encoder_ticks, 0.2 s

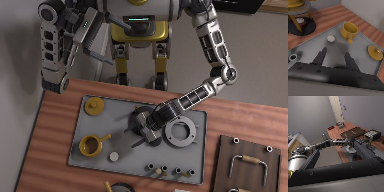R joints 68 20 -2 143 -90 99 40, 278 -61 391, 38 88 -29, 90 -42 -11, 110. L joints 60 26 -65 94 -112 50 -5, 527 -46 78, 36 -71 -61, -89 -45 0, 58. Torso joints 412. Base. Camera 618 10 979, -29 0 -96, 3 100 -1
2826,2276,2029,3673,1027,3180,2502,110,2735,2344,1307,3119,769,2612,1994,58,412,0,0,2048

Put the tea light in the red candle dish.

2826,2276,2029,3673,1027,3179,2502,110,2750,2243,1296,3022,644,2599,2112,58,412,0,0,2048
